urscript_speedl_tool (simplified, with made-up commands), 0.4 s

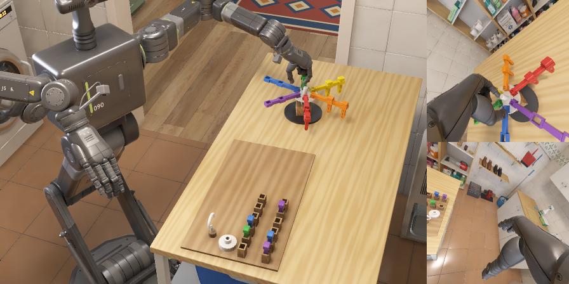R -291 973 1074, 0 100 0, 68 0 -73, 96, tips 15 -12 123, 21 106 124, 4 106 125, -13 107 122, -28 104 102. L 265 1200 1809, -2 99 16, -100 -3 8, 17, tips 15 -24 124, 15 -69 126, 6 -43 70, -10 -40 62, -21 -40 57. Base. Camera 1352, -2 63 78, 100 3 0

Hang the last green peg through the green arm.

right: speedl(in_tool([0.001, 0.001, 0.000, 0.00, 0.00, 0.00]), a=5)
right: rq_move(0)
right: set_thumb([0.000, 0.000, 0.000])
right: set_index([0.000, 0.000, 0.000])
right: set_middle([0.000, 0.000, 0.000])
right: set_ring([0.000, 0.000, 0.000])
right: set_little([0.000, 0.000, 0.000])
left: speedl(in_tool([0.275, 0.064, -0.025, 0.02, 0.07, 0.10]), a=5)
left: rq_move(209)
left: set_thumb([0.000, 0.000, 0.000])
left: set_index([0.000, 0.000, 0.000])
left: set_middle([0.000, -0.001, 0.004])
left: set_ring([0.000, -0.001, 0.005])
left: set_little([-0.001, 0.001, 0.003])
set_base([0.000, 0.000, 0.000])
